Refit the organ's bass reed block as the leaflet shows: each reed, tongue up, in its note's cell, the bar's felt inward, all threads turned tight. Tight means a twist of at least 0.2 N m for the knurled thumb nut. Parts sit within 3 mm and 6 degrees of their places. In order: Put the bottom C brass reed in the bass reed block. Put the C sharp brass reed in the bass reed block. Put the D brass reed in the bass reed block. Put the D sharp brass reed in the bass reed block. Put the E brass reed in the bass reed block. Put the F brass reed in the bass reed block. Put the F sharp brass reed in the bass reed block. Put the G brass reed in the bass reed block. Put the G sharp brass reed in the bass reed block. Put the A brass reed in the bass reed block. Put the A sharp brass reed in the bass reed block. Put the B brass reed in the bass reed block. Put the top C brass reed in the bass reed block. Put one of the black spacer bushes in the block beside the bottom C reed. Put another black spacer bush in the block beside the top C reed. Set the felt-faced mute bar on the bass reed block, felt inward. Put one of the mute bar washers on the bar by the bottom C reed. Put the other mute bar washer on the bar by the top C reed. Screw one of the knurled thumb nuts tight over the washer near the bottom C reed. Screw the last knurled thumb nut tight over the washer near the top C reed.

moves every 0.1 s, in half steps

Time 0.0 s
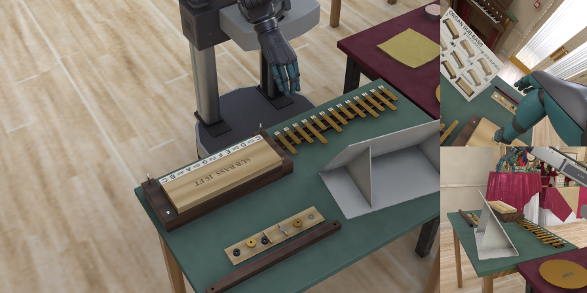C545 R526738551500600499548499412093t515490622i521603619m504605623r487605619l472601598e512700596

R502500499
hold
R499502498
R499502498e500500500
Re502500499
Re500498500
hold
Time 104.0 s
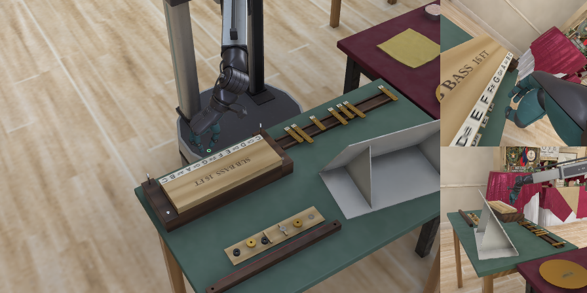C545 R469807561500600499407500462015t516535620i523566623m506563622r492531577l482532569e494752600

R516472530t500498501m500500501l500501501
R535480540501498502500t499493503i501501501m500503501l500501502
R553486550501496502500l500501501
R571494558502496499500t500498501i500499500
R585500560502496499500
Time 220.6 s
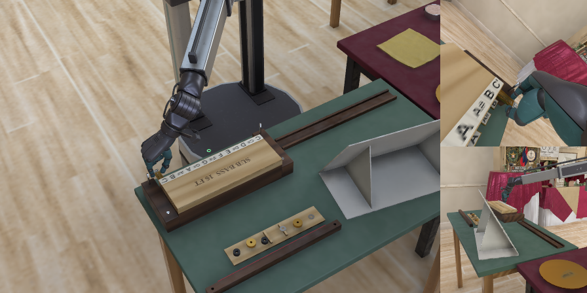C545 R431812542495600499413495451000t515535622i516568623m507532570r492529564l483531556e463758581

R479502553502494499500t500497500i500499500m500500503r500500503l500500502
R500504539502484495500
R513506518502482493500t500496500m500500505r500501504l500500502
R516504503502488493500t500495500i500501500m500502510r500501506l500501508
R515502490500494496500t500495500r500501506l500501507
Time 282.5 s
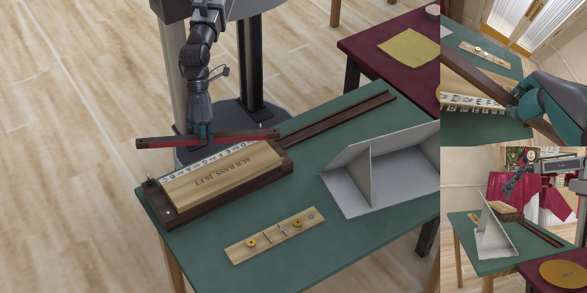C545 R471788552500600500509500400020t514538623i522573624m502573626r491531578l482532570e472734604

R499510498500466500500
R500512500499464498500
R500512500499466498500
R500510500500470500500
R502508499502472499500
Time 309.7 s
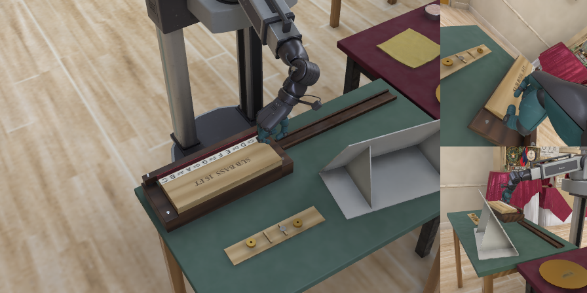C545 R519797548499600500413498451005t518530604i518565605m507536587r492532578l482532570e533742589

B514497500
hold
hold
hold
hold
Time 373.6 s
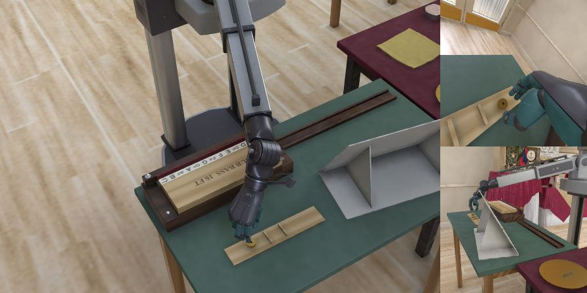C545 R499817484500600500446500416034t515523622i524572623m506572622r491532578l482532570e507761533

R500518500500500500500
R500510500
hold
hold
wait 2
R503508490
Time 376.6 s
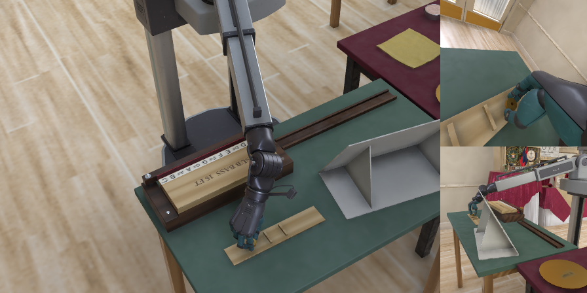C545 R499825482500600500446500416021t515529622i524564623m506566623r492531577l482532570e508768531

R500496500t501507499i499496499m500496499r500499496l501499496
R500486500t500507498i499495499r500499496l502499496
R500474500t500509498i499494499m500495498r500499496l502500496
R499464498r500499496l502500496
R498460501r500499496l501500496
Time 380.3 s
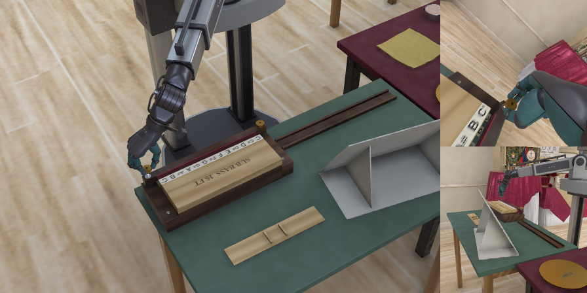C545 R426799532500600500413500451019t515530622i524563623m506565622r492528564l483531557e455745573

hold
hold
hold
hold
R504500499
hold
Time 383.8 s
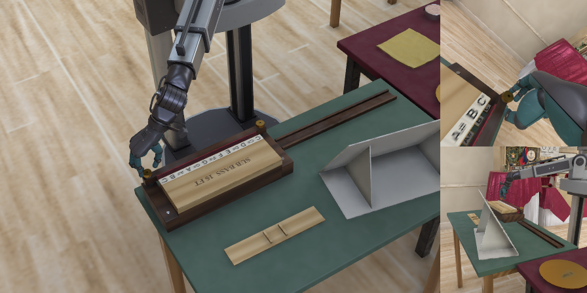C545 R426803538499600500413499451031t515527622i526579624m506568623r492529564l483531557e456748578

R517500523t500495500i497490498r499501509l500500508
R525500514i498488498l500501507
R530500501i499487498r499502508l500501507
R532500490i500490499r500501503l500500502
R528500479r500501504l500501506
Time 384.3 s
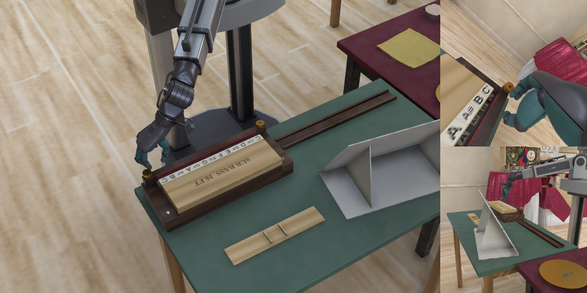C545 R432803541499600500413499451032t515523621i521568621m506573623r491530576l482531565e460748581

R519502476i502501501r500501502
R516502475i502505501
R513500473i501506501
R509500469
R503502469m501505502
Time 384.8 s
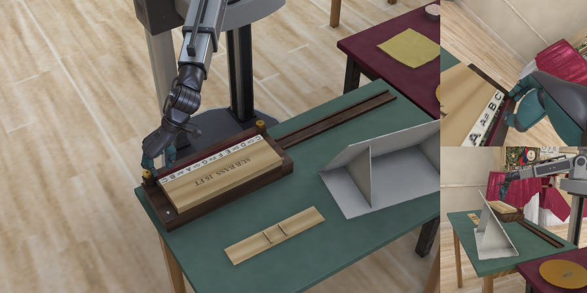C545 R436803534499600500413500451032t515522622i523572623m505568621r491531578l482532570e463748574

R494502472m502507502
R483502479m502508502
R476502488m501509502
R473502497m500510502
R474500510
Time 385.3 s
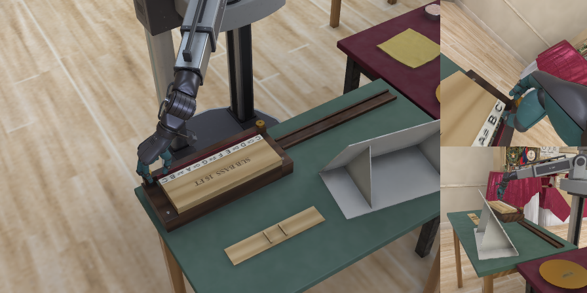C545 R432804530500600500413500451036t515522622i523572623m508574623r491531578l482532570e460749570

R476500520500502500500m499505501
R481500524m499500500
R488500524m499497500
R490500525i500499500m499496499
R492500529m499495499
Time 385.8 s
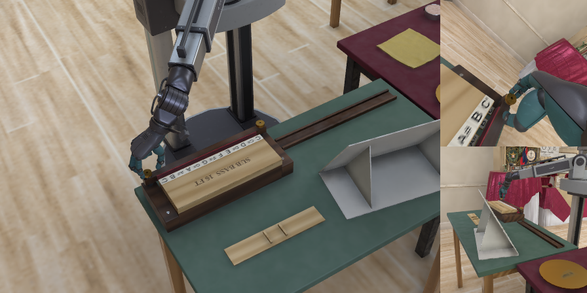C545 R427804535500600500413500451040t515522621i525578623m506577624r491531578l482532570e456748576

R501500530i499493500m500496499
R512500525i499491500
R522500517i499489500
R528500506i499487499
R530502495i500487499
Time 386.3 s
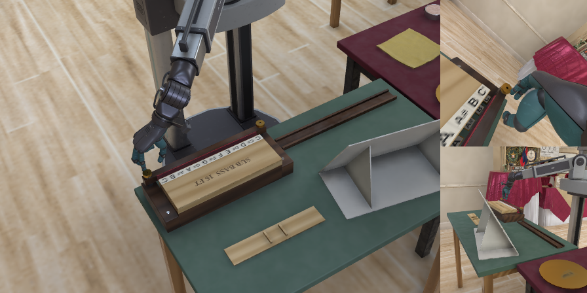C545 R429804542500600500412500452037t515522621i522575623m506573623r491531578l482532570e458748581

R530502484i501490498
R527502475
R518500474i501503500
R513500473i501507501
R513500472
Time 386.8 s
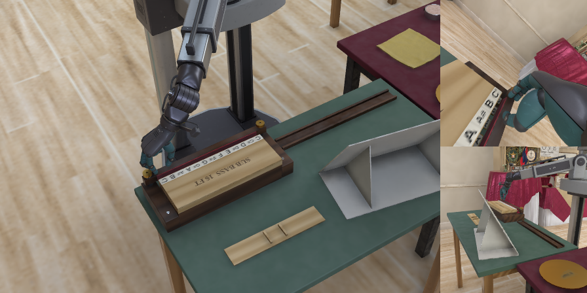C545 R435804536500600500412500452031t515522622i523569622m506569622r491531578l482532570e463748577

R508502469
R499502468m501506502
R488502475i500501500m501507502
R479500484m501508502
R474500495m500509502
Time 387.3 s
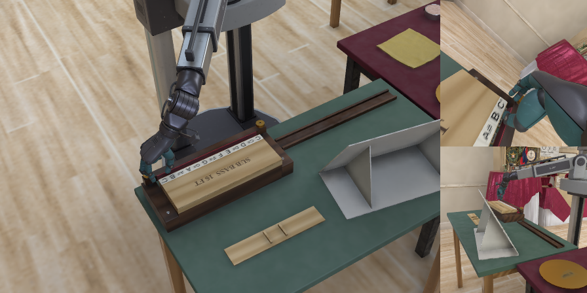C545 R434804530500600500413500451033t515522622i524572623m507569622r491531578l482532570e462749570

R472502504m500509502
R474502516m499507501
R479500523
R486498525m498498500
R488500524m499496499
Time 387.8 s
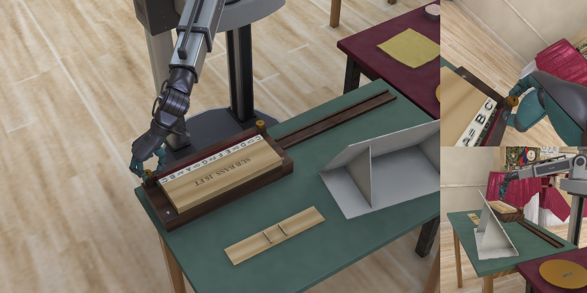C545 R428804534500600500413500451039t515522621i525574623m506579624r491531578l482532570e457749574

R491500527m500494499
R496500529i498495500
R506500528i498492500
R517500521i498490500
R526502512i499488499m500499500
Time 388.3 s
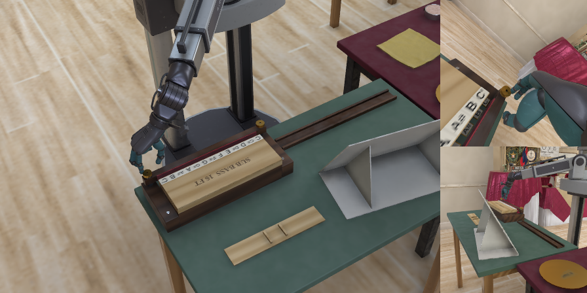C545 R427804540500600500413500452039t515522621i524580623m506573623r491531578l482532570e457748581

R530502501i500487499
R530500489i500488499
R528500477i501493499
R522502474i501500500
R516502475i502505501
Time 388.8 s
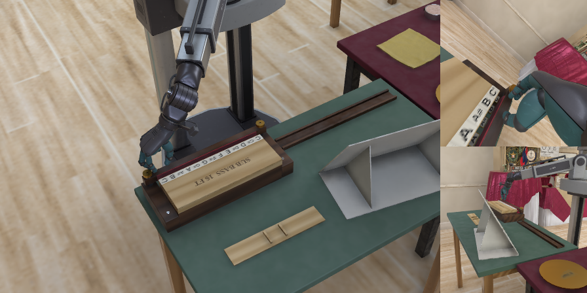C545 R434804538499600500412500452031t515522622i522566622m506571623r491531578l482532570e462748578

R513500473i501506500
R510500470i501505500m501504501
R501502470m501506501
R493502471m501507501
R483502479m501509502
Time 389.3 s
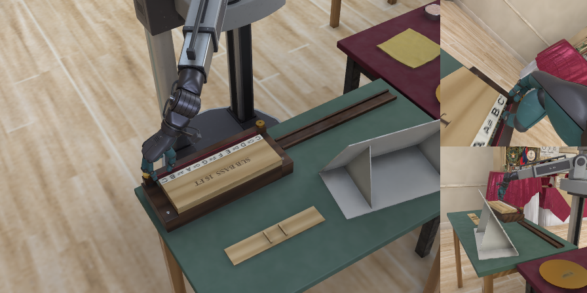C545 R436804531500600500413500452033t515522622i524572623m506568621r491531578l482532570e463749571

R476502488m500509502
R475500501
R475500512m499507502
R476500520
R481500524m499499500
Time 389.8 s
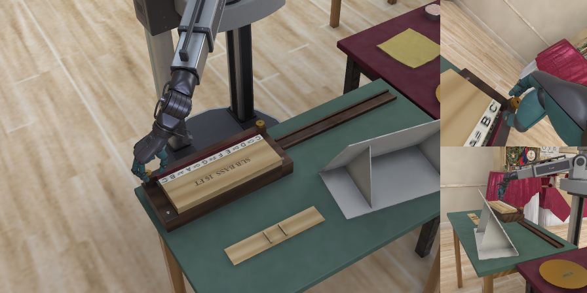C545 R429804532500600500413500451038t515522621i524572623m507580624r491531578l482532570e458749572

R487500527m499496499
R488500526m500495499
R494500528m500495499
R502500527i498494500
R505500518i498491500
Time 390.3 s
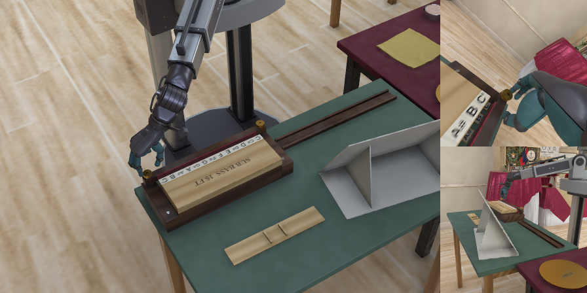C545 R426804539500600500413500451039t515522621i525580623m506573623r491531578l482532570e456749579

Ri498489500
Ri498488499
Ri499488499
Ri500489499
Ri500489499
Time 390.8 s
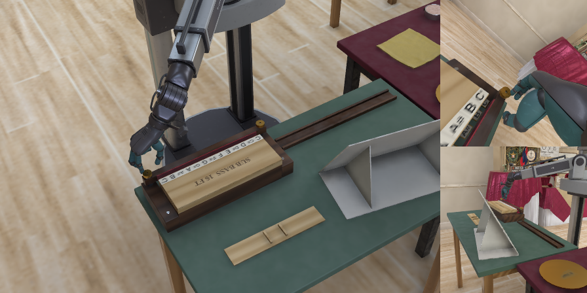C545 R426804540500600500412500452036t515522621i522574623m506573623r491531578l482532570e456748580

hold
Ri501490498
hold
hold
R511500502
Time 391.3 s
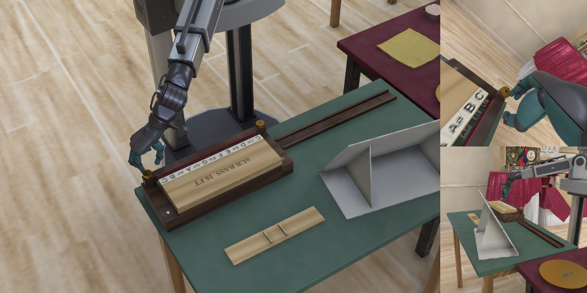C545 R426804540500600500412500452035t515522622i522572623m506573623r491531578l482532570e456749580

R520500507i501492499
R527500505i502493499
R531500497
R529500487i502498500
R523500481i501504501
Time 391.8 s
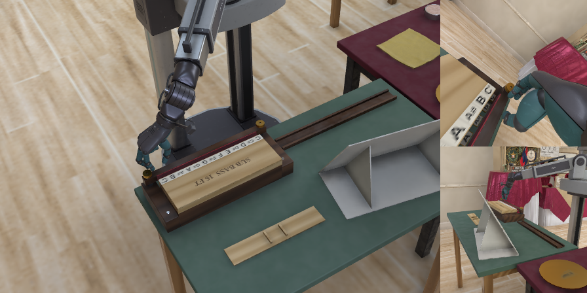C545 R432804540499600500412500452031t515522622i524565622m506573623r491531578l482532570e461749580

R519500476i500507501
R516502475
R513502473i499504500
R510502470m501504501
R501502470m501506501
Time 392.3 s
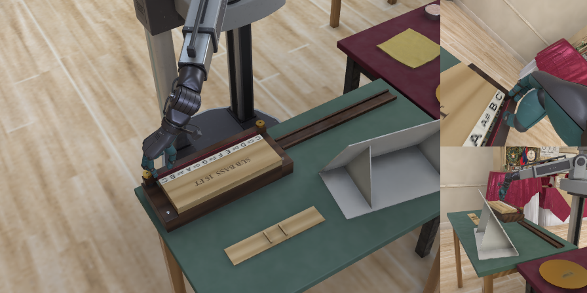C545 R436804534499600500412500452033t515522622i524572623m506568622r491531578l482532570e464749574

R491502471m501507502
R482502481m501507502
R475502490m500509502
R473502502m500509502
R475502512m499508502
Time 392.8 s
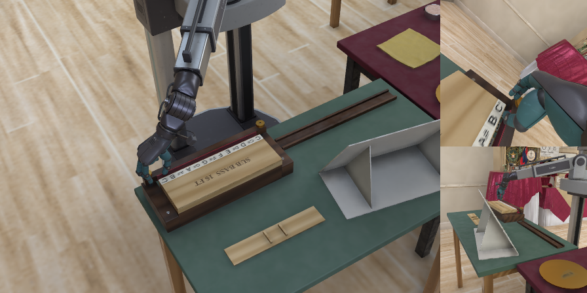C545 R432804530500600500413500451036t515522622i524572623m508575623r491531578l482532570e460749570

R480500516
Rm498499500
Rm499497500
Rm499495499
Rm500494499
R499500503m500493499
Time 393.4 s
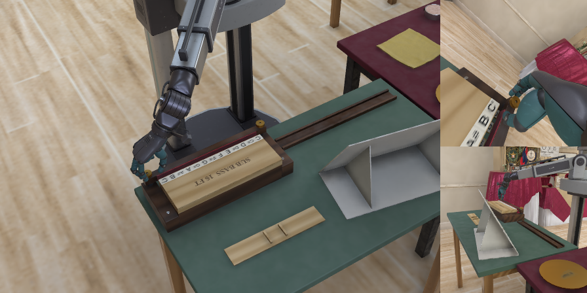C545 R429804532500600500413500451038t515522621i524572623m506579624r491531578l482532570e458749572

R498500505m500492498
R497500510m499491498
R495500510m499490498
R495500510m500490498
R496500512m500490498
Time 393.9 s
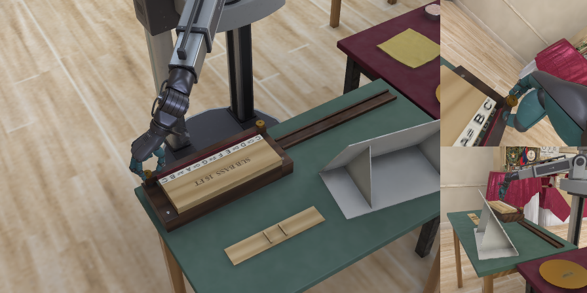C545 R428804534500600500413500451037t515522621i524574623m506575624r491531578l482532570e456749574

R498500511
R498500511m500493498
R499500513i499495500
R501500513i499494500
R501500513i498492500m500502500
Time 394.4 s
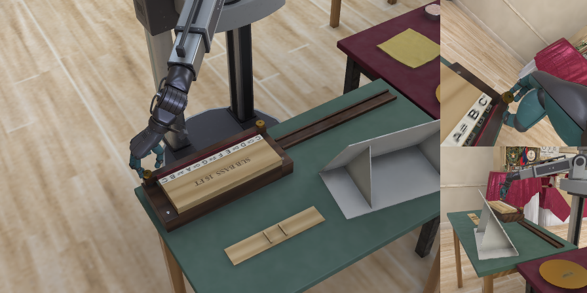C545 R426804537500600500413500451035t515522622i525578623m506567621r491531578l482532570e456749577

R502500512i498490500m500505501
R505500513i498488499m500505501
R507500512i499488499m500504501
R509502512i499487499
R512502508i499487499
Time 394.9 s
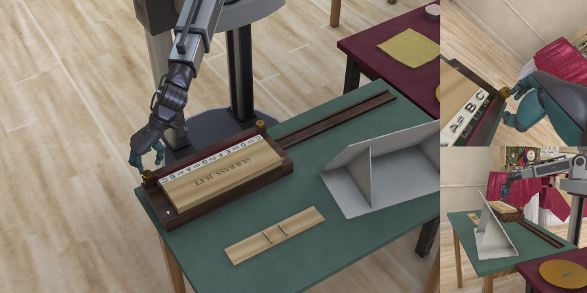C545 R427804540500600500412500452037t515522622i523576623m506572623r491531578l482532570e456749580

R514500508i500487498
R515500505i501490498
R515500501
R515500499i501500500
R515500499i501505501
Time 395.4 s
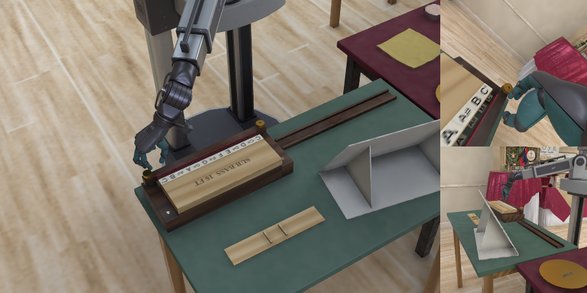C545 R430804541500600500413500452031t515522622i523564622m506573623r491531578l482532570e459749581

R512500498i500508501
R511502494i500507501
R510502492i500506500
R510500492i501506501
R509500490i501507501
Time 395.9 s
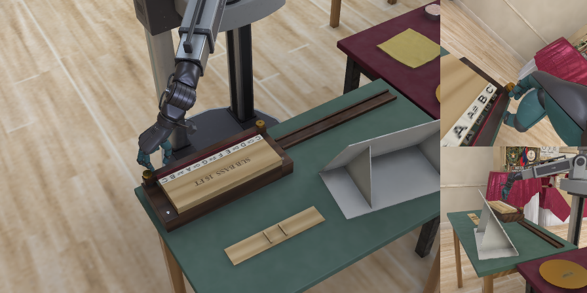C545 R433804540500600500412500452033t515522622i523569622m506573623r491531578l482532570e461749581

R508500488
R508500486i501507500
R507502485
R505502485i502507500
R504500488i502508501
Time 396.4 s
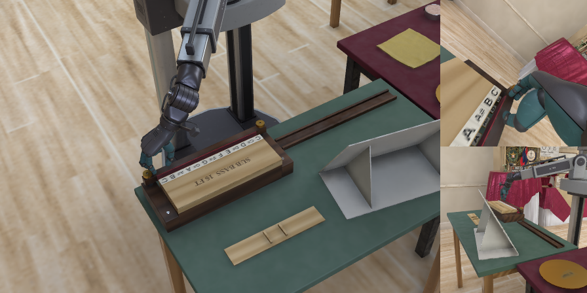C545 R434804538500600500412500452034t515522621i523571622m506572622r491531578l482532570e462749578

R505500485
R505502485i501507501
R505502485m501504501
R505502485i499497500
R505502485i499495499m502507502
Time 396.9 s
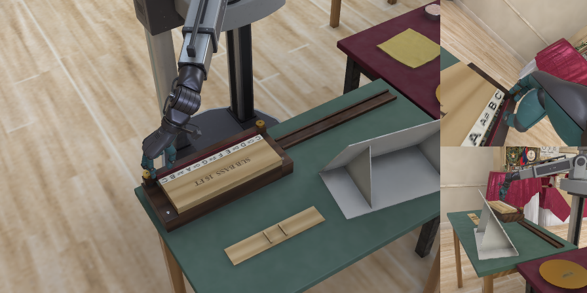C545 R436804535500600500412500452035t515522621i525578624m506568621r491531578l482532570e463749575

R503502486i499495499m502508502
R501502487m501508503
R499502485i500499500m501509502
R497502486m501510502
R493502488m500509502
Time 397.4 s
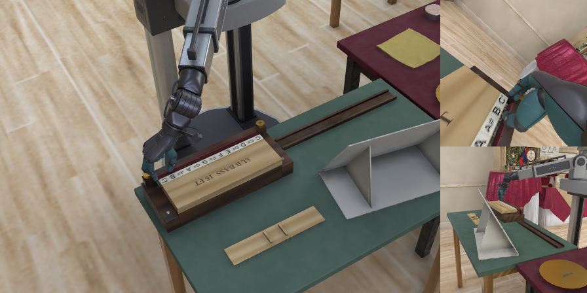C545 R436804532500600500413500452034t515522621i524573623m507571623r491531578l482532570e464749572

R491500488
R489500489m499509501
R489500493
R488500496
R488500496
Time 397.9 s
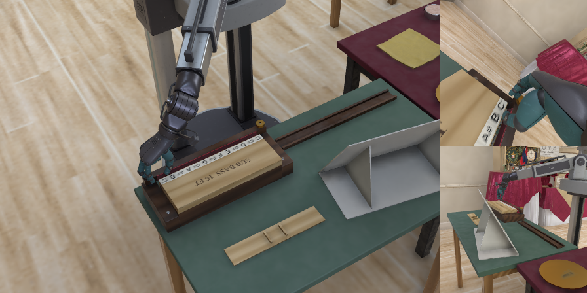C545 R434804530500600500413500451038t515522622i524573623m507578624r491531578l482532570e461749570

R489500498m499500500
R489500500m499498500
R491500504m499496500
R491500505m500496500
R491500505m500495499
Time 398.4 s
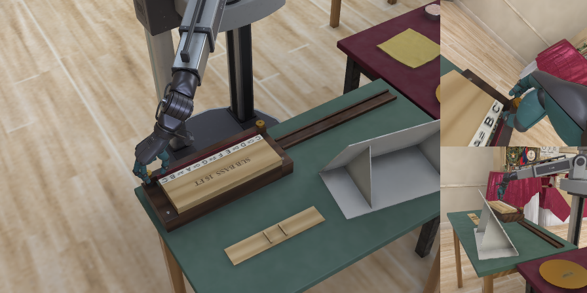C545 R431804530500600500413500451038t515522621i524573623m506578624r491531578l482532570e459749571

R492500507m499494499
R493500511m499494499
R495500510m499493499
R497500510m499492498
R499500509m499491498
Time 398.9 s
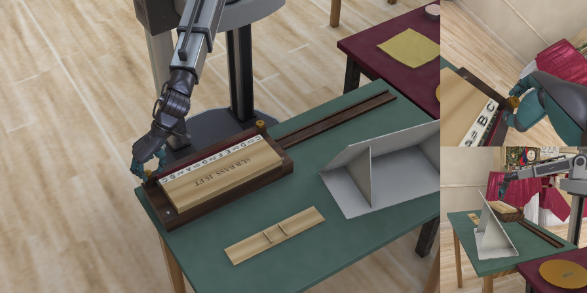C545 R429804532500600500413500451038t515522621i524573623m506578624r491531578l482532570e457749573

Rm499490498
Rm500489498
hold
Rt500498500i499501500m500490497
R502496499t500495500i499506500m500494497
R499488498t500495500i499507500m500495497
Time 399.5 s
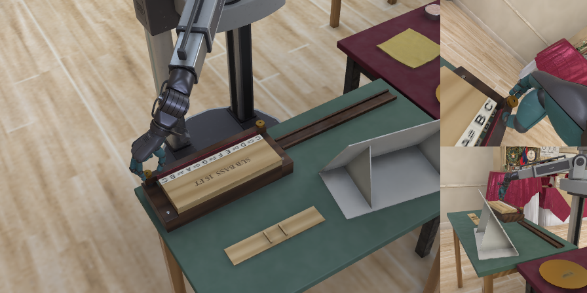C545 R428804533500600500413500451041t515519622i523576623m506576623r491531578l482532570e457749573

R499482496500498500500i500505500
R500480496500496500500i501501500m500497498
R500486496500490500500m500503500
R499494498500482500500m500506502
R499498498500474500500m500506502
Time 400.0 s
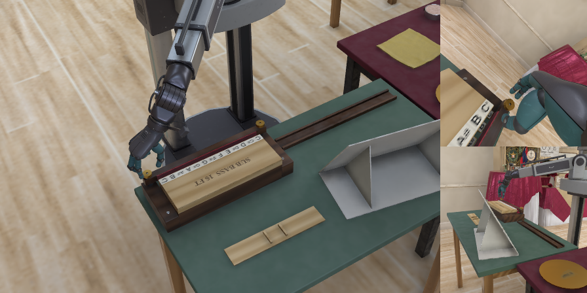C545 R427800532500600500418500442045t515517621i524579623m506576622r491531578l482532570e455746574

R499500496500468500500
R496500495500466500500
R496500495500466500500
R497502497500466500500
R497502497499466498500
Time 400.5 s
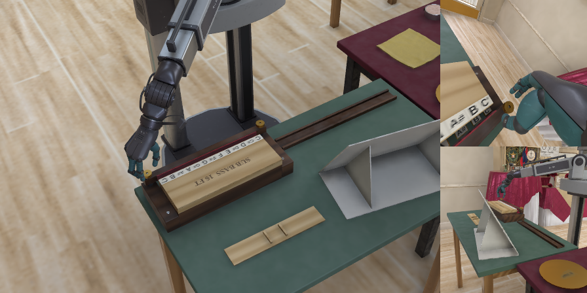C545 R426801532499600500441500419046t515517621i524579623m506578623r491531578l482532570e449746579

R499502496499466498500
R497502497500468500500
R499502496500470500500
R499502498499474498500
R499504498499482498500
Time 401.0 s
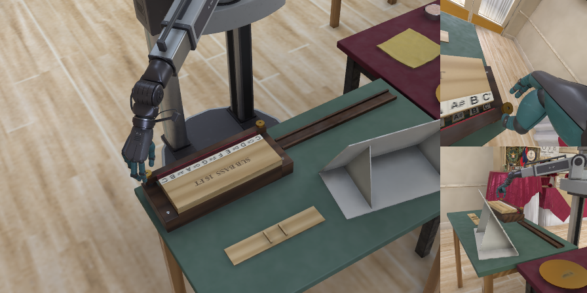C545 R425801531500600500463500407046t515517621i524579623m506578623r491531578l482532570e442746581

R499506496500490500500
R499510498
R500512500
R501512497
R501512497
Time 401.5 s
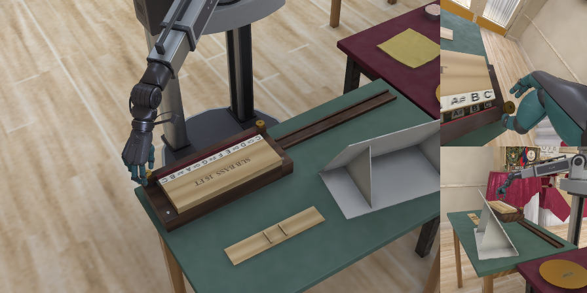C545 R425804531500600500468500405046t515517621i524579623m506578623r491531578l482532570e440748581

R502510499
R502506499
hold
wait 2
Rt501508500i497492500m498492500
Rt502518502i498493501m497493502
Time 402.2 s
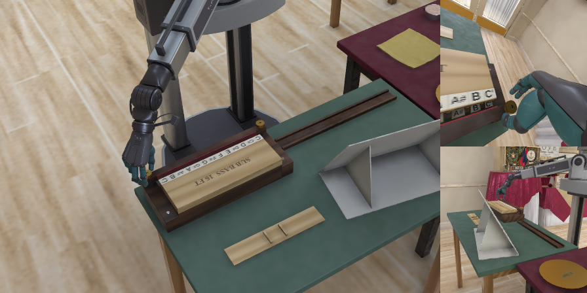C545 R425805531500600500467500405043t515519622i523577623m506577623r491531578l482532570e440749581

Rt504529494i499485498m499485496
Rt505534487i500484497m500485495
Rt505534486i499485497m501485495
Ri499485495m500486493
Ri499485495m501486493
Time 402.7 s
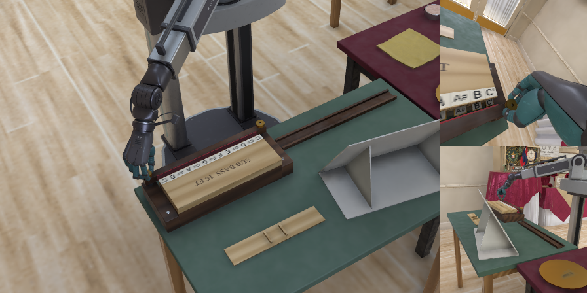C545 R425805532500600500468500405018t517528623i522561622m504561620r491531578l482532570e441749581

Ri499487495
Ri498489496m501489495
Rt503533486m500490495
hold
hold
